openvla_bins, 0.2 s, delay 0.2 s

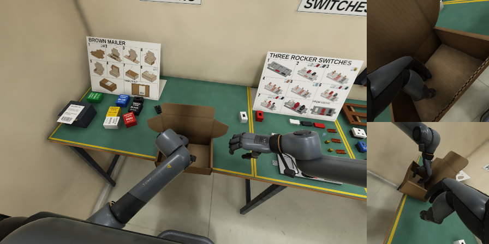R 216 121 654, -20 48 85, -89 -46 6, 32, tips 17 22 123, 26 71 125, 6 71 125, -15 72 121. L -14 143 743, -10 71 69, -35 63 -70, 30, tips 17 -23 124, 25 -67 124, 6 -71 124, -15 -72 121. Base. Head 10 52. Camera 1515, 0 -62 -79

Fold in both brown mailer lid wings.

135 126 130 129 119 116 86 128 128 128 128 128 128 128 128 128 128 128 128 128 128 128 128 128 128 88 128 128 128 128 127 129 128 128 128 128 128 128 128 128 128 128 128
